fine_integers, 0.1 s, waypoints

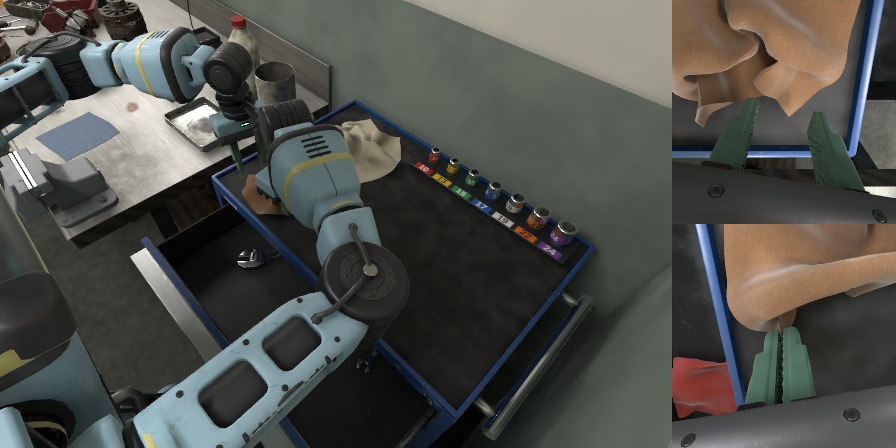R 474 51 182, -2 8 -100, 99 14 0, 2. L 494 204 193, -1 -7 -100, -97 23 -1, 41. Base. Camera 188 -381 761, 44 45 -78, 73 -69 1
47357,5115,18228,-20211,-23203,-764,215,49377,20411,19337,19154,-24263,764,4081,0,0,0

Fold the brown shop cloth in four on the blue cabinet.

47565,3390,18484,-20233,-23089,-787,0,49172,20348,19343,16143,-26343,570,3868,-4,-1,-1
